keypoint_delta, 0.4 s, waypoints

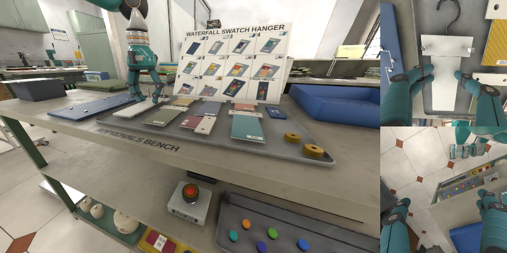R 308 -118 -108, 0 100 -1, -74 1 67, 126, tips 0 -75 146, 12 74 147, -12 74 147. L -142 106 417, 0 100 0, 94 0 -34, 39, tips 0 29 145, 12 -26 146, -12 -26 146. Base. Camera 138, 0 45 89, 100 0 0

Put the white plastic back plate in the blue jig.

R500500499500501503500498503i500500500 L472452507489499507516499496t500486496i500512497m500510497 B500500500
